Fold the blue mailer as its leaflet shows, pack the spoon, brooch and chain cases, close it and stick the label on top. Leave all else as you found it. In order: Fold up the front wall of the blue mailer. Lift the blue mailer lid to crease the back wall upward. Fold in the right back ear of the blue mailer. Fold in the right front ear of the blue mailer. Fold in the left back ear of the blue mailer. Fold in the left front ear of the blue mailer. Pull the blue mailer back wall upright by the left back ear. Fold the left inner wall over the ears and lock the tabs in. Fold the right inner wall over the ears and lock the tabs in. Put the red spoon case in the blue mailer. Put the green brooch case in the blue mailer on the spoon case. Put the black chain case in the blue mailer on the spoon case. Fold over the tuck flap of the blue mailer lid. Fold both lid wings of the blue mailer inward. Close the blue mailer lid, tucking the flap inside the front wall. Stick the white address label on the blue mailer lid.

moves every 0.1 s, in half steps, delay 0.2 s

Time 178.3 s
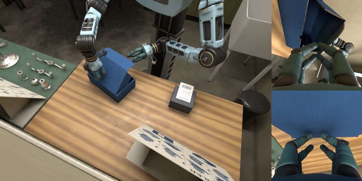C557 R453663379500600500575500434018t518483631i519517631m481517631r481483631e453611456 L498657408410513459506410458000t519508632i519495631m481494632r481507632e593622375

L494486515
L499494506493504495500t500497499i500505498m500506497r500493497
Li500504498r500493497
Rt501498501 Lm500506497
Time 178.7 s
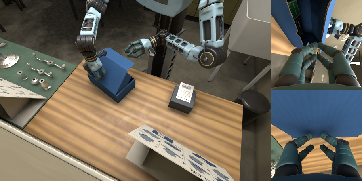C557 R453663379500600500575500434018t518483631i519517631m481517631r481483631e453611456 L496652412408523467484403480000t519508631i519496631m481495632r481507632e591620372

Lr500494497
L494496497t500497499m500505497
L485488490
L478486485500498500500
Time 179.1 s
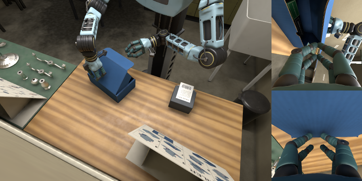C557 R453663379500600500575500434018t519483631i519517631m481517631r481483631e453611456 L496652412408523467483403481000t519508631i519495631m481494632r481506632e591620372

L476488481r500495497
L480496482
L484502484t500498499i500504498
L488514486m500505498
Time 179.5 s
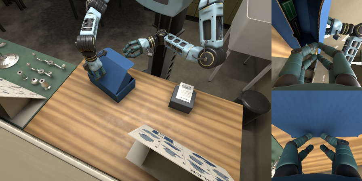C557 R453663379500600500575500434018t519483631i519517631m481517631r481483631e453611456 L492650410409523466483403480000t519508631i519495631m481494631r481506631e590620371

L491526491r500495498
Rt500498500 L491538493t500496498i500508497m500510496r500491496
L491544491m500511496r500490496
L487546488i500505498m500509497r500492497
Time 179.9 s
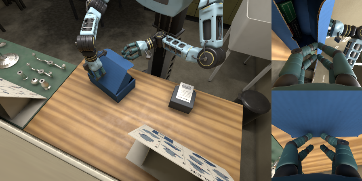C557 R453663379500600500575500434018t519483631i519517631m481517631r481483631e453611456 L490653407409523466483403480000t519507630i519497630m481494631r481506631e589619371

L486544484t500501500i500498500m500503498r500497498
L484540482t500503501i500492501m500496500r500502500
L482536480i500492501m500495500r500504500
L479528477m500496500r500503500
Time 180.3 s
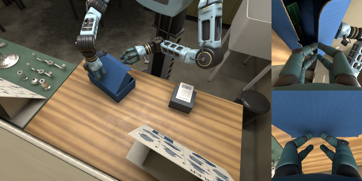C557 R453663379500600500575500434019t519482631i519517631m481517631r481483631e453611456 L488660405409522466484403480000t519508630i519497630m481494631r481507631e588621372

Rt500499501 L477520475m500498500r500501500e481496492
R503504508 L482518480
R507510513 L491522493
R508514517500498500500 L500522502
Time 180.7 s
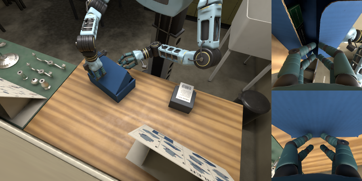C557 R453663379500600500575500434019t518482631i519517631m481517631r481483631e453611456 L485665401409522466484403480004t519510631i519490631m481490631r481510631e586621372

R508514515 L503514506
R508514515 L503506506
R507514511 L503500506
R507514511 L503500506t500503501
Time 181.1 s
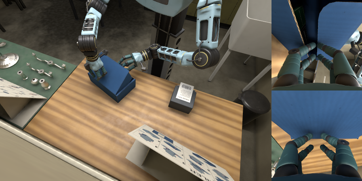C557 R454664381500600500576500435018t518483631i519517631m481517631r481483631e452612457 L485668401409523466483403480002t518508630i519490631m481490631r481510631e584622372

R505514509 L505498507
R505514509 L505498507
R505514509t501498500i500500501 L505498509t501504502
R505516509 L507496509
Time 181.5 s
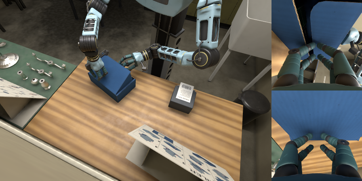C557 R455666382500600500576500435018t518483631i519517631m481517631r481483631e453613458 L486668402409523466483403480002t518508630i519490631m481490631r481510631e584622373

R507518511 L507494511t501505502
R507520511i500501501 L512490516
R507524513 L517488524t500506502r500501500
R507524511t501499501 L543488515498498500500t500518501i500489500m500489500r500512500
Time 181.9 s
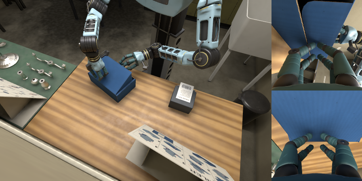C557 R455667382500600500576500435018t519482631i519516631m481517631r481483631e453614459 L487668403409523466483404480002t519508631i519490631m481490631r481510631e585622373

R505522511i500502501 L575488497498494500500t500519500
R503518506t500500501i500502501 L605492480496488502500t500508499r500509500
R503514506 L620500474496480502500t500499499e569474496
R503514506 L626508475494474501500t500495500e562480505
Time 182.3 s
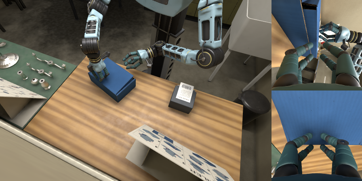C557 R456670383500600500576500435019t519482631i519517631m481517631r481483631e453615460 L495666404409523465483403480028t519525632i519482631m481482631r481519631e589622373

R502512504 L626512477492470501500
R502510504 L626514477492468501500
R502510504t500499500m500501500r500499500 L626514477492466501500
Rt500496500i500504501m500503500r500497500 L628516477492466501500
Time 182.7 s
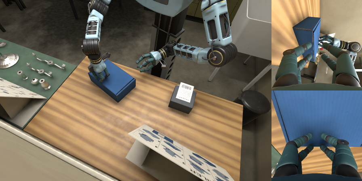C557 R456671384500600501576501435019t519483631i519517631m481517631r481483631e454616460 L515667399415521452486403481026t519521631i519479631m481479631r481521631e600618373

L627516479492466501500
R500500500t500496500i500505501 L627516479490466501500
R498486496i500505501m500503500r500498500 L626516477492466501500e530494520
R497472490i500506501r500498500 L626516477492466501500e533494524
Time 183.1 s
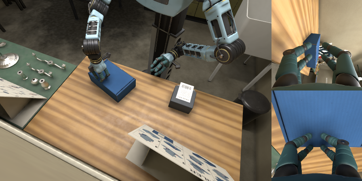C557 R457672384500600500576500435021t519481631i519517631m481518631r481482631e454616460 L536670395425519436490402483026t519521632i519479631m481479631r481521631e609616376

R496456485t500501500i500502500m500501500r500499500 L626516477492466501500e544490533
R496442481i500499499 L627516479492466499500e555486545
R496430479i500498499 L627514479492466499500e556484551
R496438481t500501500 L619514480492468499500e551484548
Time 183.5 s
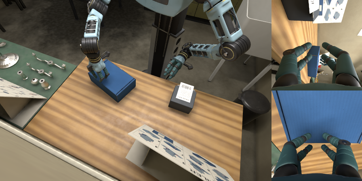C557 R456667382500600500576500435027t519479631i519522632m481520631r481480631e453614458 L557673390438516423493401486026t519521632i519479631m481479631r481521631e615614380

R497460488i500499500 L607512480492472499500e543486545
L590510485494476499500e533488540
L576508487494478499500e528490536
L555506492496484500500e519492526
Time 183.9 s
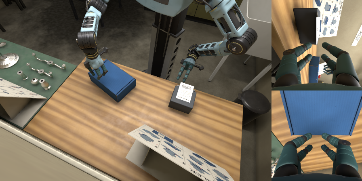C557 R456658379500600500576501435024t519480631i519520631m481520631r481480631e453610455 L576675386452512413495401489026t519521632i519479631m481479631r481521631e623612388

L533504496
hold
hold
L500500502500498500500
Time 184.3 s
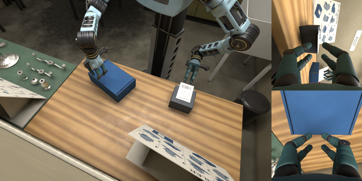C557 R455658378500600500576500435024t519480631i519520631m481520631r481480631e453610454 L585676384459510409496401491026t519521632i519479631m481479631r481521631e627610392

hold
hold
hold
R500498504
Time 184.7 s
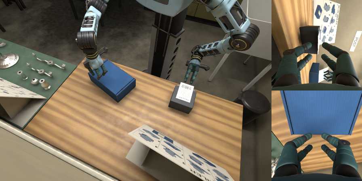C557 R455658378500600500576501435024t519480631i519520631m481520631r481480631e453610454 L585676384460510409496401490026t519521632i519479631m481479631r481521631e627610392

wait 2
R500498504 L498498500t500498500i500502500m500502500r500498500
L488498482t500496499i500504499m500504499r500496499e504494498
L478498461t500493498i500510497m500510497r500490497e505490493
L473500453500498500500t500497499i500503499m500504499r500497499
L477498455t500495499i500507498m500508498r500493498
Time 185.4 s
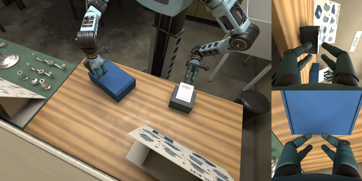C557 R455658379500600500576500435024t519480631i519520631m481520631r481480631e453610455 L585676383460510409496401490023t519519631i519481631m481481631r481520631e627610392

L482498464t499500500i500500501m500500501r500500501
L487498474t500496499i500506498m500506498r500494498
L492498485t500503502i500496502m500495502r500504502
Lt500503501
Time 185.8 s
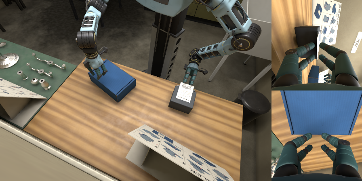C557 R455658379500600500576500435024t519480631i519520631m481520631r481480631e453610455 L581676375461511409496401490011t519514630i519487629m481488629r481513629e628608390

hold
Lt500495500i500503501m500504501r500497501
L500500502t500495500m500505500r500495500
Lt500495500i500505500m500506500r500494500
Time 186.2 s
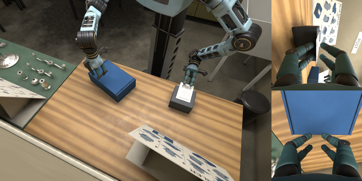C557 R455658379500600500576500435024t519480631i519520631m481520631r481480631e453610455 L579676373461511409496401490016t519516631i519484631m481484631r481516631e627608389

Lt500495500i500506500m500506500r500494500
Lt500495500i500506500m500506500r500495500
Lt500495500i500506500m500506500r500494500
Lt500499500i500502499m500502499r500498499
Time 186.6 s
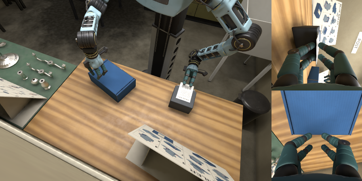C557 R455658379500600500576501435024t519480631i519520631m481520631r481480631e453610455 L579676373461511409496401490005t519510631i519489631m481490631r481510631e627608389

Lt500496497i500506496m500507496r500493496
Lt500492495i500512493m500513493r500487493
Lt500490495i500515492m500515492r500484492
Lt500491496i500513493
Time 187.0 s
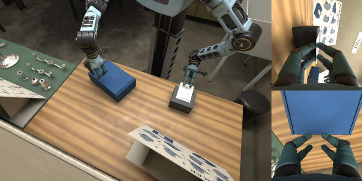C557 R455658379500600500576501435024t519480631i519520631m481520631r481480631e453610455 L579676373461511409496401490000t519507631i519493631m481494631r481507631e627608389

hold
hold
L503480508
L502462514
L499440526
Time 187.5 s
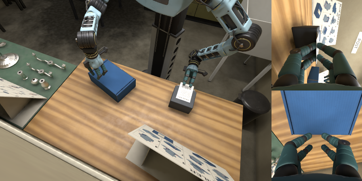C557 R455658379500600500576500435024t519480631i519520631m481520631r481480631e453610455 L579676373460510409496401490000t519506630i519495630m481495630r481506630e627608389

L487430539
L456430545500502500500
L422438547500506500500
R498500502 L392456542500508500500
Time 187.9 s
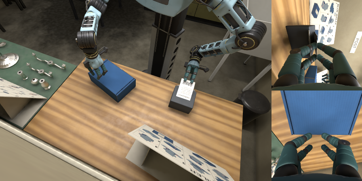C557 R456658379500600500576501435024t519480631i519520631m481520631r481480631e453610455 L579669376461511409496401490000t519506630i519495630m481495630r481506630e629604388

L373472535500512500500
L364482528500512500500
L360486526502514498500
L358488525502514498500e453564519
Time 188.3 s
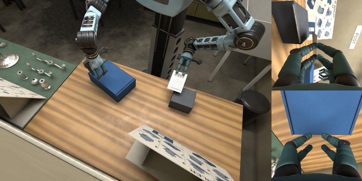C557 R455658379500600500576501435024t519480631i519520631m481520631r481480631e453610455 L565661383458512410495401489000t519506630i519495630m481495630r481506630e628606389

L358490525504514498500
L358490525504514498500
L358490525504514498500
L358490525502516498500
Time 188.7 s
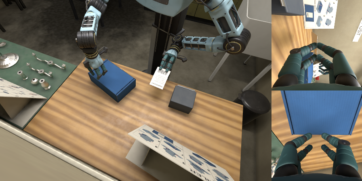C557 R455658379500600500576501435024t519480631i519520631m481520631r481480631e453610455 L542659387452514413493401488000t519506630i519495630m481495630r481506630e621617393

L358492525502516498500
L358490525504516498500
L358490525504514498500
L360490526504514498500i500512494r500485492e401542522
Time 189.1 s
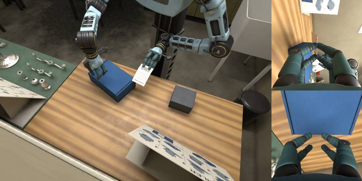C557 R455658379500600500576501435024t519480631i519520631m481520631r481480631e453610455 L519658391447516417491401487000t519506630i519495630m481495630r481506630e610628398

L360490526504514498500
L362490526504514498500
L368492525504514498500
L389502521504512498500
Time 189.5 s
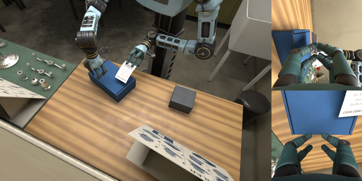C557 R455658379500600500576500435024t519480631i519520631m481520631r481480631e453610455 L496657395441518421489402486000t519506630i519495630m481495630r481506630e594635403

R502500502 L416512516502510498500
R505512505498500502500 L448524510
R507524509496500504500 L473532507
R509536511494502503500 L490532503
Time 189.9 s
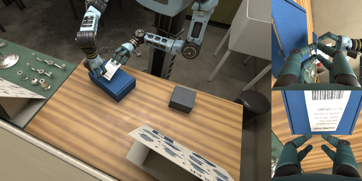C557 R455658379500600500576500435024t519480631i519520631m481520631r481480631e453610455 L476657399437520425487402485000t519506630i519495630m481495630r481506630e580638407

R509538513494502503500 L498528504502502500500
R509540511493500505500 L500522502
R509540511 L502520500
R507538509496500504500 L502514500
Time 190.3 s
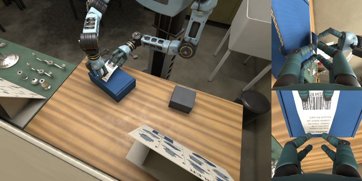C557 R456663380498600498575500434024t519480631i519520631m481520631r481480631e453613458 L473662399436520426487402485000t519506630i519495630m481495630r481506630e576638408

R505536509 L502510500
R504528504 L502506502
R504522504
R504514502
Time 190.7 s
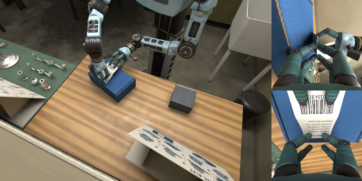C557 R457669381496600495575500434024t519480631i519520631m481520631r481480631e454616460 L473665399436520426487402484000t519506630i519495630m481495630r481506630e576638408

Li500511495
hold
hold
Lt500494497i500509496m500511494r500488494
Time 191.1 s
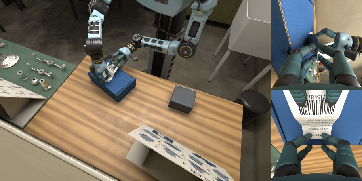C557 R457672382496600495575500434023t519480631i519520631m481520631r481480631e454616460 L473666399436521426487402484000t519506630i519495630m481495630r481506630e576638408

Lt500498499i500503499m500504498r500496498
Lt500501500i500499500m500499500r500501500
Lt500503500i500497500m500497500r500503500
Lt500505500i500495500m500495500r500505500
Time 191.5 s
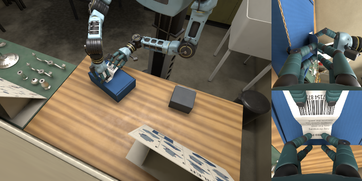C557 R457672382496600495575500434023t519480631i519520631m481520631r481480631e454616460 L473666399436521426487402484000t519507630i519494630m481494630r481506631e576638408

L500500500t500508500i500492500m500491500r500507500
Ri500500501 Lt500505500m500490500
Lt500503501i500496501m500491501
Rt500501501 Lm500493501
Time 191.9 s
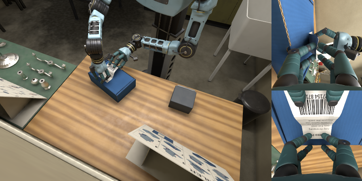C557 R457672382496600495575500434023t519480631i519520631m481520631r481480631e454616460 L473666399436521426487402484007t519512630i519489630m481490630r481511631e576638408

L502500502m500494501
R500508502 L504500504r500501500
L505500507
Ri500501500 L507500507
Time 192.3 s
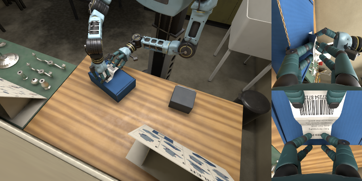C557 R457671382496600495575500434023t519480631i519519631m481520631r481480631e454616460 L473665399436521426487402484014t519515631i519485631m481484631r481515631e576638408

L507500507
R502508502498500502500 L507500507m500499501
Lm500500501
Lm500501501
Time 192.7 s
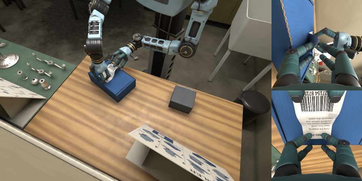C557 R457671382496600495575500434023t519481631i519520631m481520631r481480631e454616460 L474665400435521426487402484015t519515631i519485631m481481631r481515631e577638409

L502498502m500502500
Lm500503500
hold
Rt500500499 Lm500503499
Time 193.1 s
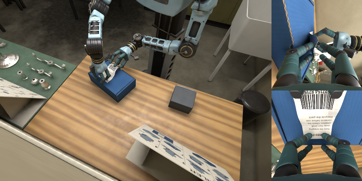C557 R457671382495600495575500434023t519481631i519520631m481520631r481480631e454616460 L474665401435521426487402484015t519515631i519485631m481482632r481515631e577638409

Lm500503499
Ri500500501
Ri500500501 L502500502m500503499
Rt500502500i500497499m500496499r500504499
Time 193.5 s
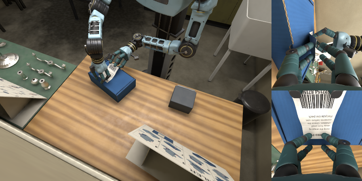C557 R457672382495600495575500434023t519480631i519520631m481520631r481480631e454616460 L474665401436521426487402484014t519515631i519485631m481483632r481515631e577638409

Rt500505499i500492498m500491498r500509498
Rt500508497i500487495m500486495r500514495 Lm500503499
Rt500508498i500489496m500490496r500511496 Lm500503498
Rt500497502i500507502m500507502r500493502
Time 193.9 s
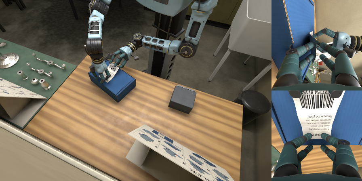C557 R457672382496600495575500434020t519481630i519517630m481517630r481483630e454617461 L474665401436521426487402484014t519515631i519485631m481484632r481515631e577638409

Rt500493504 L504498502
Rt500491503 Lm500503499
Rt500491503i500506502
Rt500491503i500505502
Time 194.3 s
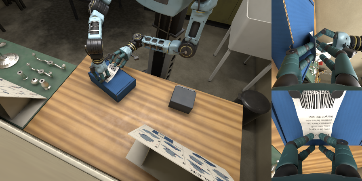C557 R457672382495600495575500434013t519485629i519514629m481515630r481485630e454617461 L474665401436521426487402484014t519515631i519485631m481484631r481515631e577638409

Rt500491503i500505502
Ri500506502 Lm500503499
Rt500491502 Lm500502500
Rt500491502 Lm500499501
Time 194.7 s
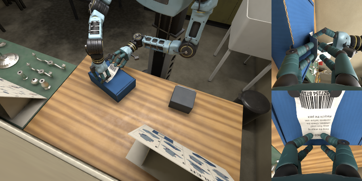C557 R458672381495600495575500434019t519483631i519518631m481519631r481481631e454616460 L475665401436520426487402484014t519515631i519485631m481485631r481515631e577638409

R498508502i500505501
Rt500492502 Lm500498500
L498500500m500499500
hold
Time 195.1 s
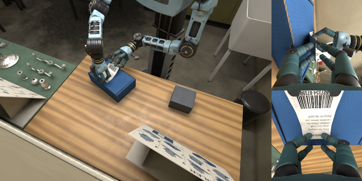C557 R458671381496600495575500434022t519481631i519519631m481519631r481481631e454616460 L475665401436521426487402484014t519515631i519485631m481486631r481515631e577638409

hold
hold
Rt499492502 L507500509
L516498518
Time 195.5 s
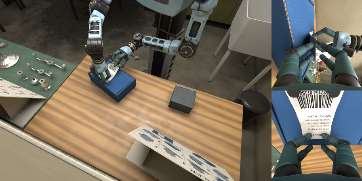C557 R458671381496600495575500434024t519480631i519520631m481519631r481481631e454616460 L475665401436521426487402484014t519515631i519485631m481485631r481515631e577638409

L526496531
Rt499490501i500506501m500503500r500497500 L538492537t500506500i500494500m500494500r500506500
L558486521t500518500i500482500m500482500r500518500
R498500504500500500500t500490501i500506501m500502500 L577480493t500520500i500479500m500479500r500521500
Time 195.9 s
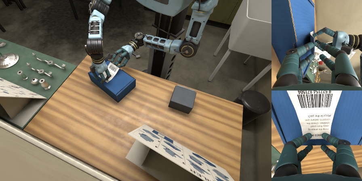C557 R458671381496600495575500434025t518480631i519521631m481519631r481481631e454616460 L477665404435521426487402484015t519516631i519485631m481485631r481516631e579639410

R501476506504500496500 L593476461
R507450511507500493500t500497501i500501501m500499500r500501500 L602474436r500508500e597468431
R523440527507500493500t500509498i500489497m500492498r500508498 L608472422e600454421
R539450545507500495500t500518495i500477492m500481493r500519493 L606472418t500501500
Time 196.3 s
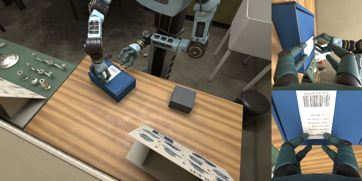C557 R457670382497600496575500434039t518470632i519525632m481522631r481478631e454616460 L490662403435521427486402484054t519535631i519465632m481465631r481535631e589637407

R553470563t500504499i500496499m500498500r500502500 L596474425
R556488569t500498501i500507502m500508502r500492502 L582478435
R547516558 L565484447
R533540542 L551488460
